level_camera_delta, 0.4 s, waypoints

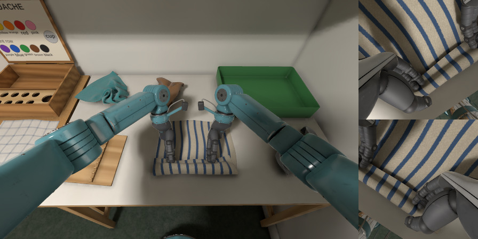R 113 551 266, -15 37 -92, 0 93 37, 27, tips 15 26 124, 21 68 125, 4 68 125. L -28 552 266, 16 36 -92, 0 -93 -37, 26, tips 15 -26 125, 21 -67 126, 4 -68 125. Base. Head 0 52. Camera 597, 0 78 62, 100 0 0

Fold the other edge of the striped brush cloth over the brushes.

R500497503504500500502t500499500i500502500m500500500 L499497503504500500503t500502500i500498500m500500500 B500500500
